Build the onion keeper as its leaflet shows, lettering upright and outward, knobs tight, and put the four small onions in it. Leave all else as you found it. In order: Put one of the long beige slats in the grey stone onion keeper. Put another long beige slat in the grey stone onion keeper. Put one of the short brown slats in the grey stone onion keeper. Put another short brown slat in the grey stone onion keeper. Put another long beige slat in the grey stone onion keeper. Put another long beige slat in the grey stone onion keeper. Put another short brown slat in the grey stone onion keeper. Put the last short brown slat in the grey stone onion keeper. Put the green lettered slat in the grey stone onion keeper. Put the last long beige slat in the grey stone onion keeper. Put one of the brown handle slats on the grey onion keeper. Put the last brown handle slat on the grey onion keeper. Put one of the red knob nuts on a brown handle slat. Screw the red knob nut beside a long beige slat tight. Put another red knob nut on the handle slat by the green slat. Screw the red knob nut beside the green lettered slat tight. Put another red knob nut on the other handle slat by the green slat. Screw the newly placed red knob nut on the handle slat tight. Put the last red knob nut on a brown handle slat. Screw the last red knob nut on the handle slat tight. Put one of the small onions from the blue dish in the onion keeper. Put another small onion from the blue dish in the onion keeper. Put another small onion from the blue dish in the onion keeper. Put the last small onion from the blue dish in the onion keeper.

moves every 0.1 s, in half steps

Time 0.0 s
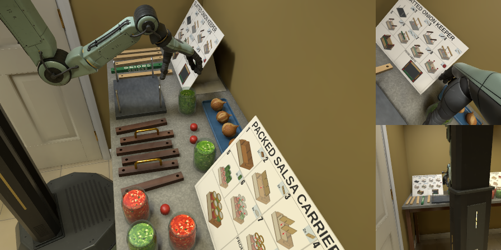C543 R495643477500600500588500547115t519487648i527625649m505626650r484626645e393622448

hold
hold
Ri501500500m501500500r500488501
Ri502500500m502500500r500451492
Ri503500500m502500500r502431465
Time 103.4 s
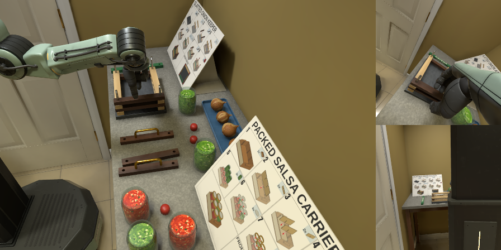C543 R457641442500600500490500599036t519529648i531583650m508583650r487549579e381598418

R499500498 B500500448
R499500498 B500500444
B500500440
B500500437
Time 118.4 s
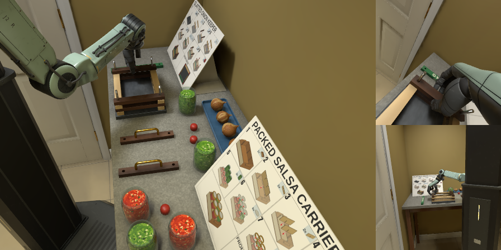C543 R442658509501600501473500596025t519534648i531578650m508578650r486552567e411605407

Rt500494500i500506500m500506500r500498504
Ri500505500r500497507
Rt500497500i500502500r500497508
Rr500499507
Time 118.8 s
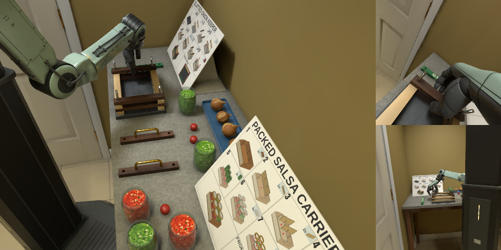C543 R442658509501600501473500596036t519529648i531584650m508583650r487549574e411605407

Rr500500505
Rr500500503
Rr500500502
hold
R500496500
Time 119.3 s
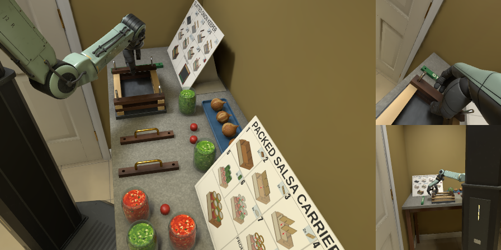C543 R442658509501600501473500596036t519529648i531583650m508584650r487549579e411605407

R499484503
R499470510
R500466536
R500470565498502501500
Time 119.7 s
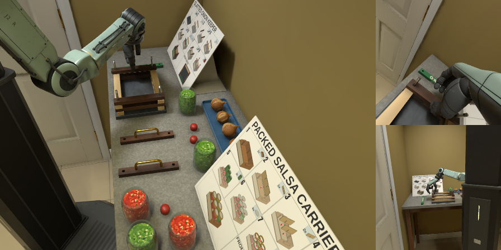C543 R442652513501600501473499596036t519529648i531583650m508584650r487549580e413604410

R500494587
R501520595500504500500
R499536585
R499544568500502500500
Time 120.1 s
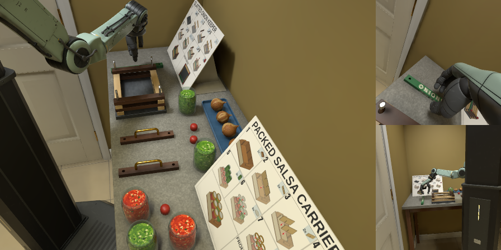C543 R442654530501600499475501597036t519529648i531583650m508584650r487549580e418596427

R500544550
R501536531503502501500
R499524513
R499512503
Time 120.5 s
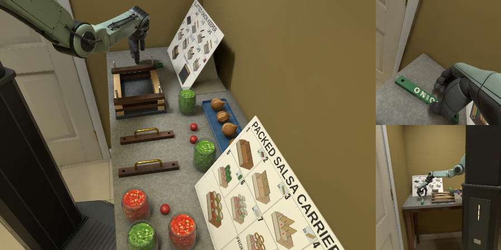C543 R442663540500600499476501597036t519529648i531583650m508584650r487549580e420590435

R500502500
R499498498502500499500
R499500498
hold
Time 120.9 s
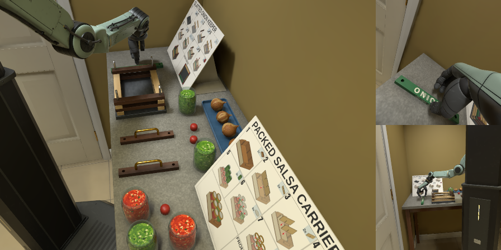C543 R442663540500600500476500597036t519529648i531583650m508584650r487549580e420590435

hold
R501516502
R501532502
R501540502502498499500
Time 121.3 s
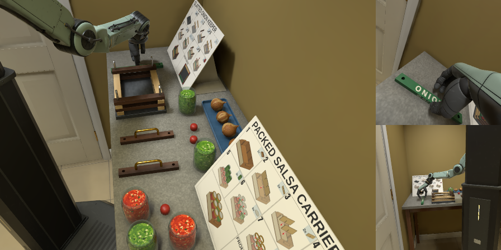C543 R442668540500600500476500597036t519529648i531583650m508584650r487549580e420589436

R500544500
R500534500
R500520500
hold
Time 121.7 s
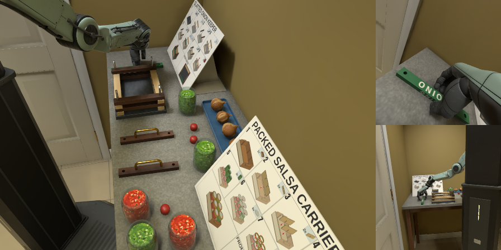C543 R442675541501600500475500597036t519529648i531583650m508584650r487549580e422587439

hold
hold
R500502500t501503500i500498500m500496500
Rt501504500i500494500m500495500
Ri500491500m500495500
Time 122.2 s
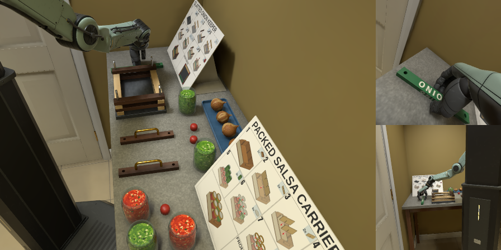C543 R442675541501600500475500597029t519531649i531579650m508579650r487549580e422587439

Rt500504500i500496500m500495500
Rt500504500i500496500m500495500
Rt500504500
Rt500506499m500497499
Rt502521494i498492497m499491496r500500497
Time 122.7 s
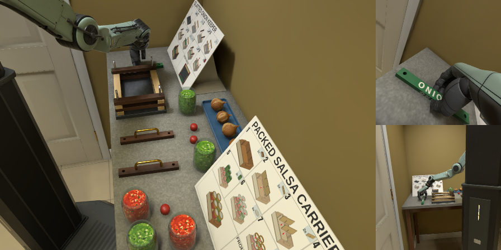C543 R442675541501600500475500597024t519533649i531575650m508575650r487549580e422587439

Rt504534487i498485494m499485492
Rt504534487i498485494m499484492r500500496
Ri498483495m499483493r500500497
Rr500500497
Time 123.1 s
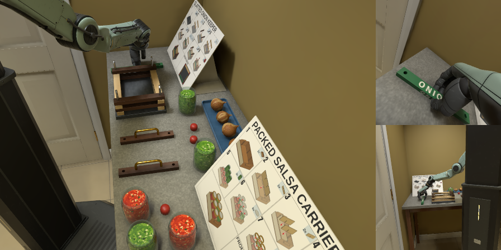C543 R442675541501600500475500597020t520536648i531574649m508574649r487549575e422587439

Rt503531488i497484494m499484493r500500497
Rt503528490i498486495m499486494r500501497
Rt502523493i498489496m499488495r500501497
R499492498t502520494i499490497m499490496r500501497
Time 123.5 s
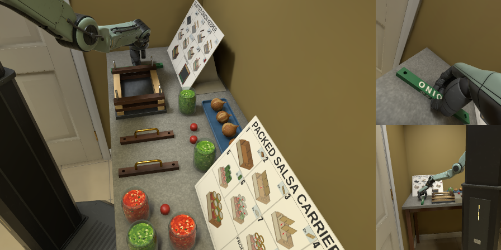C543 R442675541501600501475500597020t520535648i531574650m508574650r487550571e422587439

R499478498t501518495i498491497r500501497
R501460497500506500500t501517495m499491496
R501446494500514500500i499492497r500501498
R499440488498518501500t502520494i499490497m500490496
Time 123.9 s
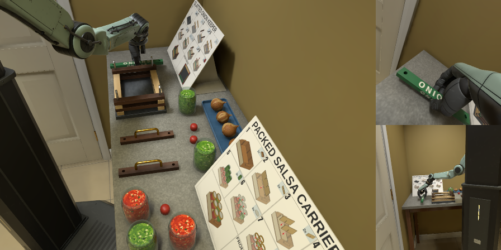C543 R442667540501600500480500598021t519535648i530574650m508574650r486551568e419591434

R500438486498524501500t502524492i499488496m500488495
R501434480500532500500t502526492m499487495
R501432476500536500500i498488496
R500430467500538500500t502525492
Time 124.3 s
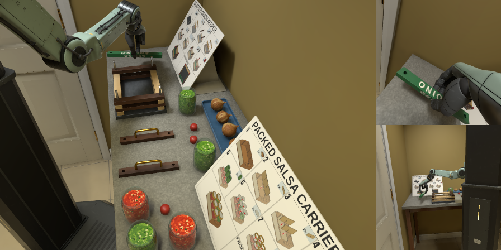C543 R442652535500600501503499600020t520535648i531574650m508574650r486551567e414598425

R497426459498542501500t502524492
R496424450498546501500t502523493i498489497m500489495
R494428437497548499500
R490440423497550499500t502522493
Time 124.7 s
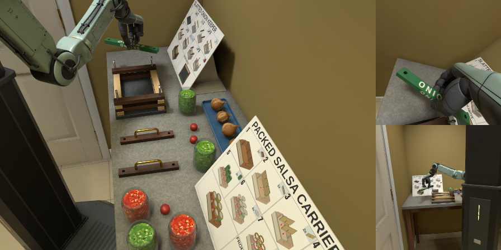C543 R442638526500600501532499595020t520535648i530574650m508574650r486551567e408603415

R488454412497552499500t502521493
R485470405497554499500t502520494i499490497m499490496
R483486401498558501500
R483502401497558502500t501520494
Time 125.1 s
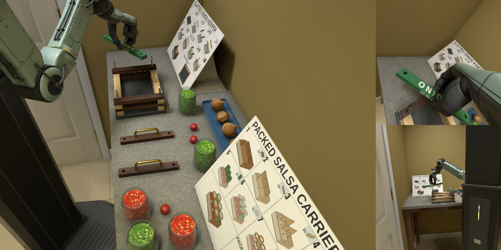C543 R439629506500600501567499574021t520535648i530574650m508574650r486551567e401608402

R482516404496558501500
R484524410496558501500
R484530422496552501500
R487530441497540499500
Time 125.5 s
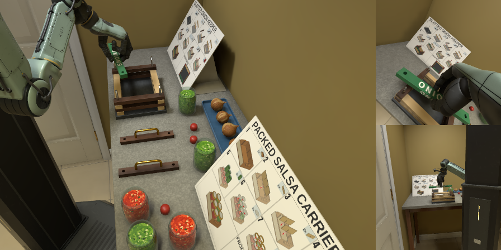C543 R434633483500600501594500534021t519535648i531574650m508574650r486551567e397610390

R492524467497522499500
R498518487496510501500
hold
R498502501
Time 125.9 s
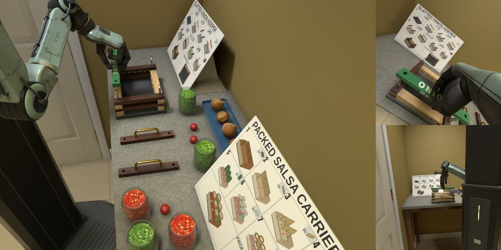C543 R434637479500600500597500523021t519535648i531574650m508574650r486551567e396610388

hold
Rt501519495i499491497
R499504498
R493514497500498500500
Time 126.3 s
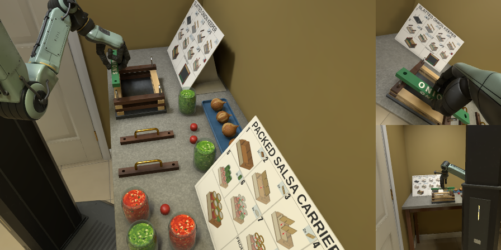C543 R433637478500600499597500523021t519534649i531574650m508574650r486551567e396610388

R489522498
R494522499
R499518498
R500514500t502518495m499491496
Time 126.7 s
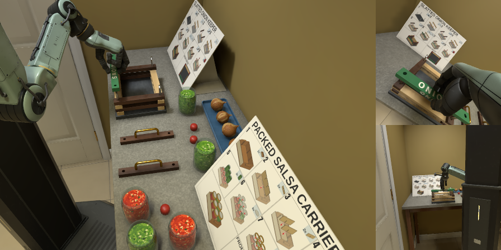C543 R432642478500600499597500524021t519534649i531574650m508574650r486551567e396610385

R500512500
R500510500
R500508500t502519494
hold
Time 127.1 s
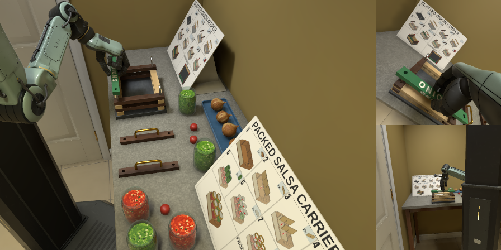C543 R432644478500600500597500524021t519534649i531574650m508574650r486551567e396610385

hold
R500498500t502522493i498490496m500489495
R500494500t502523493i498489496
R500486500t502524493
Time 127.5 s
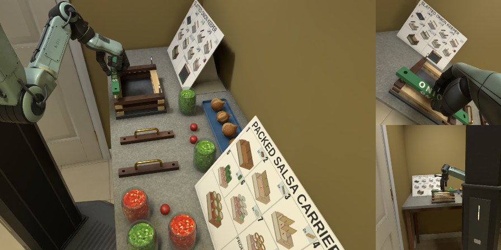C543 R432644478500600500597500524021t519534648i531574649m508574650r486551567e396610385

R500482500t502526492i498488496m499488495
R500486500t503527491
R500490500t503526492
hold
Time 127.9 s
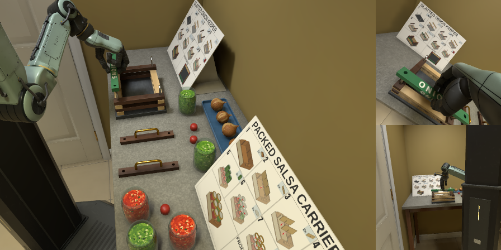C543 R432641478500600500597500524020t519535648i530574649m508574650r486551567e396610386

hold
Rt502524492
hold
Rt502523493i499489496m499489495
R502500499499500498500
R502502499496500498500
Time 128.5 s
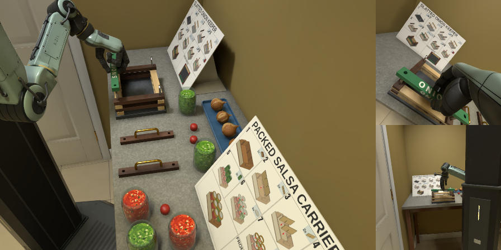C543 R432641478501600499597500524020t519535648i531574649m508574650r486551567e396610386

R500506500i498489497
R500508500
R500508500
R500510500
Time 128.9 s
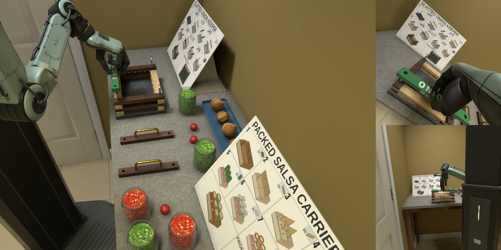C543 R432643478501600498597500524020t519535648i530574650m508574650r486551567e396610386

R500510500t502522493
R500510500t501521494i499490497m500490496
hold
Rt501520494
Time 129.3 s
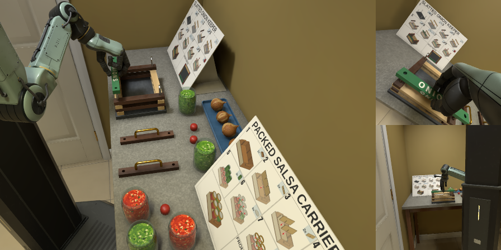C543 R432644478501600498597500524021t519534648i531574650m508574650r486551567e396610386

hold
Rt501519494m499491496
R500500500500498500500
R500506500500494500500t501519495i498491497
R500512500t501521494i498490497m500490496
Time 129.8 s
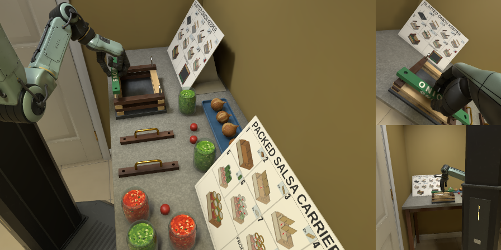C543 R432645478501600498597500526021t519534648i530574650m508574650r486551567e396610385

R500510500500504500500t502522493i499489496
R500506500500512500500i499489496
R500508500500506500500
R500512500500496500500t502523493m499489496
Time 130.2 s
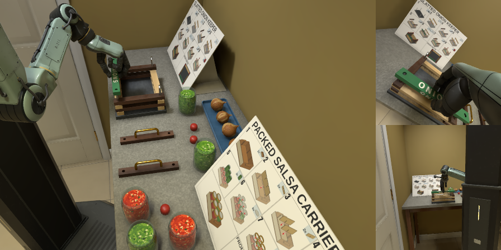C543 R432646478501600498598499522020t519534648i531573649m509574650r486551567e396610386

Rt503525492m499488495
Rt503526492i498489496
Ri498488496
Rt503527491
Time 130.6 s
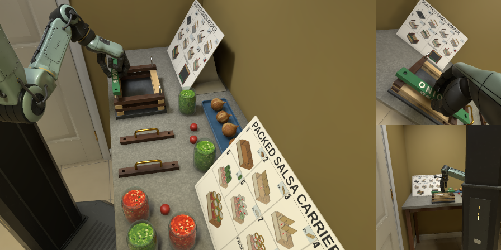C543 R432646478501600498597499523020t519534648i530573649m509574649r486551567e396610385

R500510500t503528491m499488495
R500502500
R500494500498502501500
R500498500500506500500
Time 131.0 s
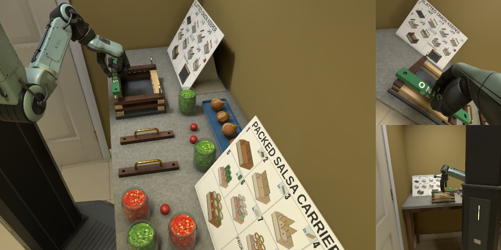C543 R432646478501600498597500523020t519535648i530574649m509574650r486551567e396611386

R500502500502506499500t503526492
R499504498500496500500t503524492i498489496m499488495
R499504498498488501500t503523493i499490497m499489495
R500506500500494500500
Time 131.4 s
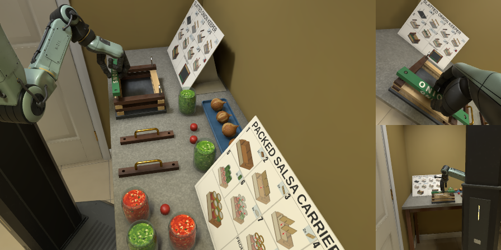C543 R432647478501600498597500525021t520534648i531574650m508574650r486551567e396611385

R501506502500504500500t502522494m499490496
R501504502
R500502500500502500500
R499500498t502520494i498491497
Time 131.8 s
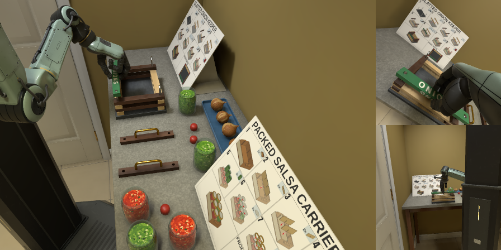C543 R432648478501600498597500523021t519534649i531574650m508574650r486551567e396610385

Rt502519494m499491496
R500500500t501518495
R500514500
R500526500t502520494
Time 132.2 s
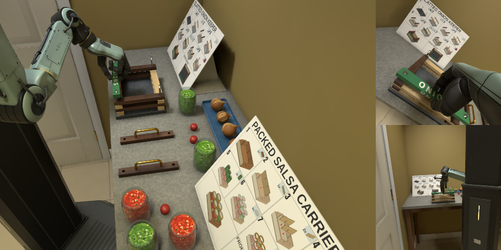C543 R432650478501600498597500523021t519534649i530574650m508574650r486551567e396610385

R500528500t502521494i499490497m500490496
R500522500t502516496i499493498m500493497
R500512500t500505499i500497499m500497499
Rt500499500i500501500m499500500
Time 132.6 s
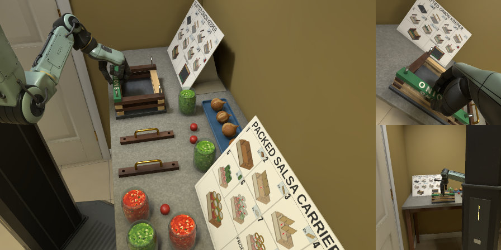C543 R432654478501600498597500523022t519533649i531574650m508574650r486551567e395611384

Rm500501500
Rt500500499i500501500m500501500
Rt500499500i500501500m500501500
Rt500498500i500503500m500503500
Rt500495500i500506500m500507500r500499504
Rt500496500i500506500r500497507
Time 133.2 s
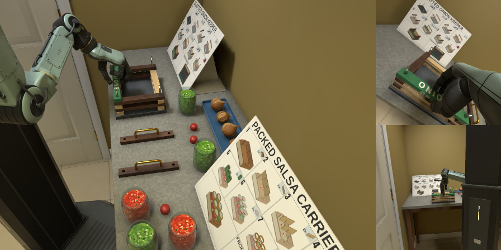C543 R432654478501600498597500523030t519530649i531579650m508579650r487551568e395611384

Rt501499500r500497508
Rr500499507
Rr500500505
hold
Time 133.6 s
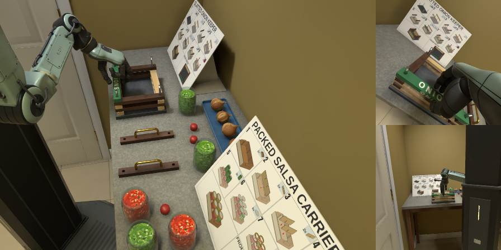C543 R432654478501600498597500523035t520529649i531583650m508583650r487548578e395611384

hold
R502486499r500500501
R508472494
R529462486498502501500
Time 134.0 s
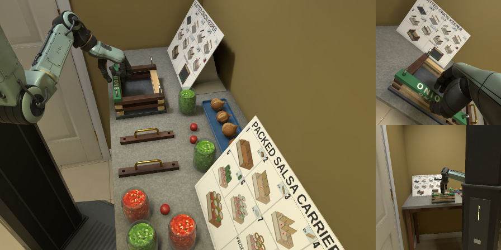C543 R432652478501600498597500523035t520529649i531583650m508583650r487548579e395611384

R551460476497504502500
R573466466497504502500
R587476457495506503500
R592480454495506503500
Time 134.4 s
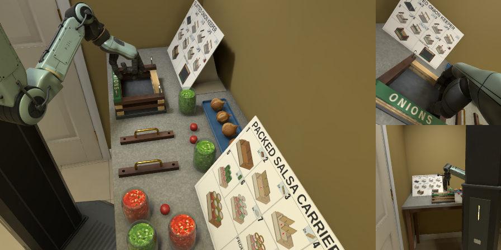C543 R445644472498600496598502520035t520529649i531583650m508583650r487548580e397611384

R592482454495506503500
R591486452494506502500
R591488449494506502500
R593488448494508502500
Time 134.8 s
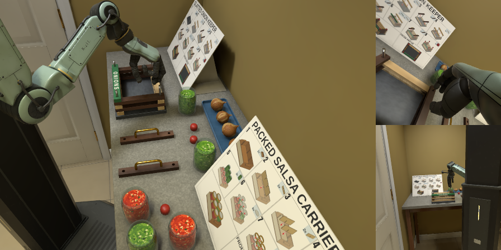C543 R465640461494600492599507516035t520529649i531583650m508583650r487548580e400610387

R590490448494508502500
R589494446494506502500
R588498444494506502500
R588500441492506503500
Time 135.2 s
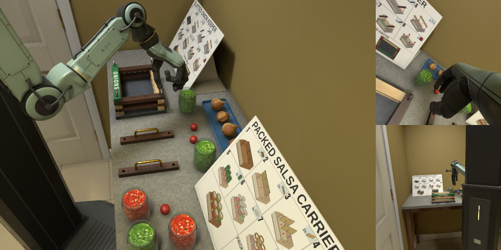C543 R486638449491599489599510510035t520529649i531583650m508583650r487548580e407609390

R587502443492506503500
R587504443494506502500
R585508439494508502500
R583512438493508500500
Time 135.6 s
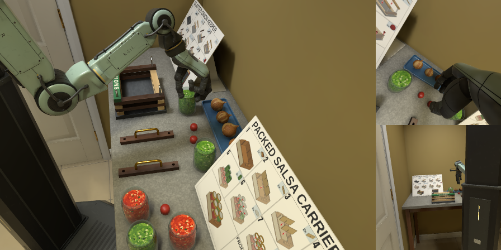C543 R507639433486598484599515504035t520529649i531583650m508583650r487548580e417607393

R582514436493506500500
R581516434492506503500
R580520435492506503500
R577524435493506500500
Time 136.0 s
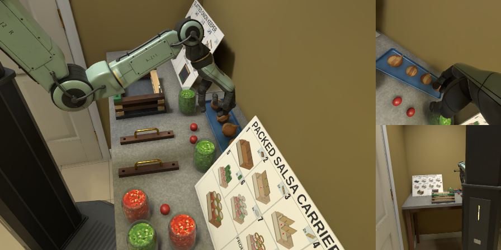C543 R525643418482596480598518498035t520529649i531583650m508583650r487548580e429604393

R576526433493506500500
R573530433493506500500
R570532432493506500500
R569536430492506503500
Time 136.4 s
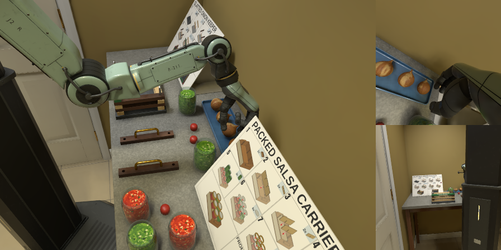C543 R541649403479595476598519493035t520529649i531583650m508583650r487548580e441599392

R566538430494506502500
R562540435493506500500
R553540443493504500500
R535532462496502498500
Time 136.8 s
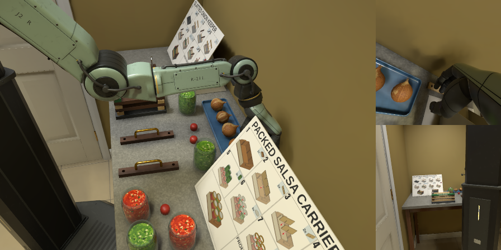C543 R555658388475593472597522487035t520529649i531583650m508583650r487548580e455591389

R517522482498502497500
R504512495
hold
hold
